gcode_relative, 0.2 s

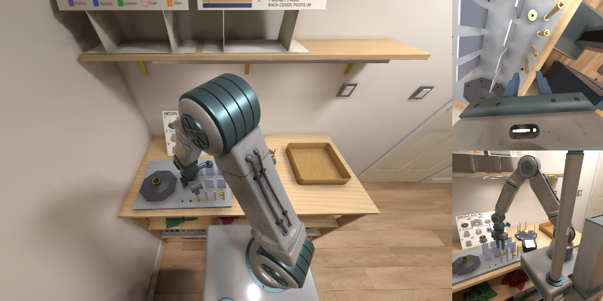R 335 291 160, 0 0 -100, -86 -52 0, 34. Base. Head -1 49. Camera 1 149 811, 66 -1 -75, -1 -100 0

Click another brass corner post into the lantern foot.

G91 G1 X-0.2 Y0.3 Z-10.0
